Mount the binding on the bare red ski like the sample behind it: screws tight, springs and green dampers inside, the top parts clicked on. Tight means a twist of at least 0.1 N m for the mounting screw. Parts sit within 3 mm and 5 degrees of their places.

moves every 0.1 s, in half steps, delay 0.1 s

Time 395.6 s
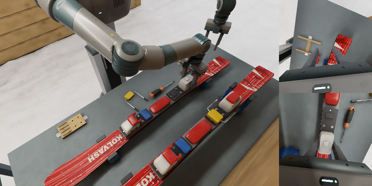C555 R559676388500600500438500579055e484591351 L604668454500600500591500459060e598568533

R497492501502500501511
hold
hold
hold
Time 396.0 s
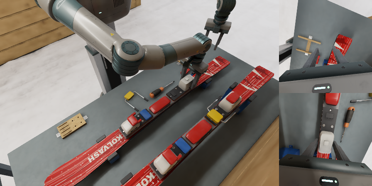C555 R559675388500600500438500579066e484591351 L604668454500600500591500459060e598568533

R496486500
R497460501e504474496
R496434500e504456488
R496420500
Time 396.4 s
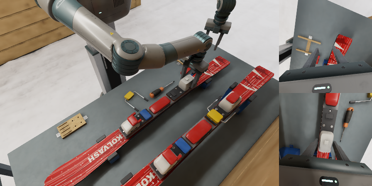C555 R559672388500600500438500579066e484590351 L604668454500600500591500459060e598568532

R476428499
R445444499500496500500
R403468496500494500500
R369492497500492500500
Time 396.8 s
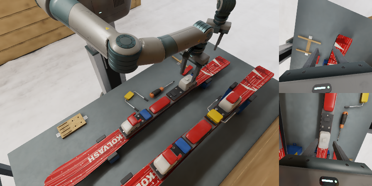C555 R553660388500600500437500578066e480581344 L604668454500600500591500459060e598568532

R347512497500492500500
R336524496502490501500
R335532498502490501500e401524434
R335540498501490503500e402524442
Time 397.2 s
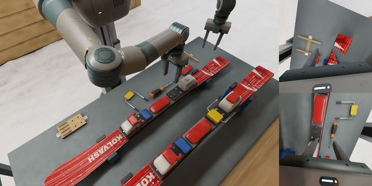C555 R528663387501600500433501574066e464584331 L604668454500600500591500459060e598568532

R337546499501490503500e403524449
R338550497501490503500e399532456
R342556499501490503500e395536459
R344562498502490501500e393544468
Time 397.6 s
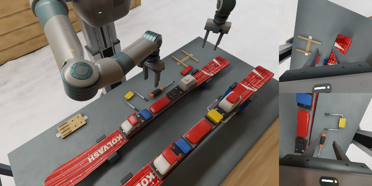C555 R505670387501600500430501571066e451587325 L604668454500600500591500459060e598568532

R355568499500492500500
R370572500500492500500
R399572501499494502500
R430566501501494503500
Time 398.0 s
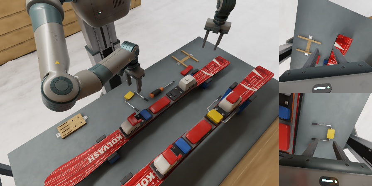C555 R480683386501600500426501567066e430597320 L604668454500600500591500459060e598568532

R460554500
R479536501
R491520500
R496510500
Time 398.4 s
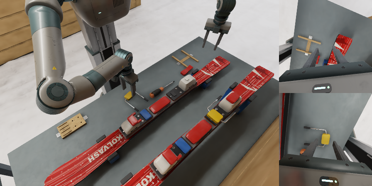C555 R475690386500600501425499566066e426602320 L604668454500600500591500459060e598568532

hold
R497502501
hold
R498500499
hold
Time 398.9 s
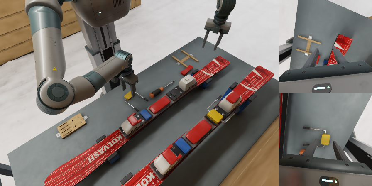C555 R475691386500600501425499566066e426602321 L604668454500600500591500459060e598568532

hold
hold
R496510500498498499486
R496522498
R496538500
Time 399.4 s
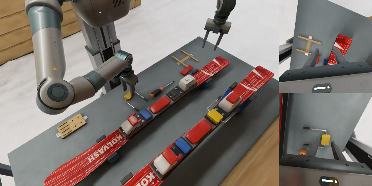C555 R475692386500600500425500566052e426602321 L604668454500600500591500459060e598568532

R496548498
R497540501
R497526501
hold
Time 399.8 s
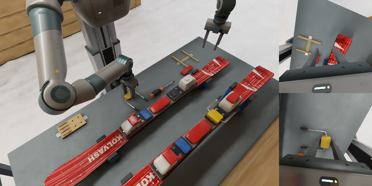C555 R475699386500600500424500565052e425607322 L604668454500600500591500459060e598568532

R497504501
hold
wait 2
R497500501500500500460
R497500501500500500460
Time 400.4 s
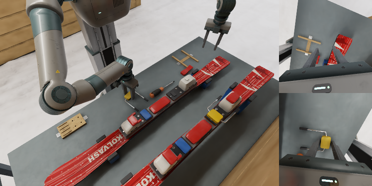C555 R475700386500600500424500565052e425607323 L604668454500600500591500459060e598568532

R497500501500500500460
R497500501500500500490
R497494501500500500490
R497488501500500500490
R503462499500490500500
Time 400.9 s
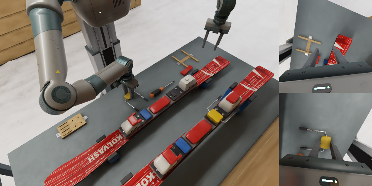C555 R475700386500600500424500565039e425607323 L604668454500600500591500459060e598568532

R511424496501472498500
R530388493501454498500e548402475
R554364487500438500500
R579358481500430500500
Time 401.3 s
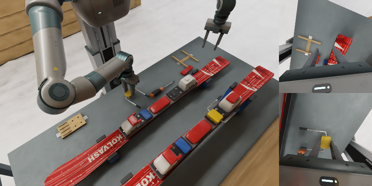C555 R477690385501600500417500555039e428600320 L604668454500600500591500459060e598568532

R597360477499426502500
R612370473500426500500
R623382473500426500500
R636398470501426498500
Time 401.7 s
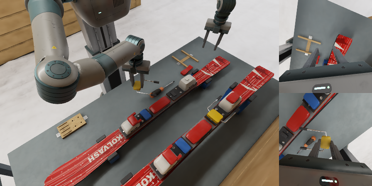C555 R495665381500600500401500512039e444572319 L604668454500600500591500459060e598568532

R646414468501426498500
R654446465499424497500
R658484465499424497500
R640534470499430497500
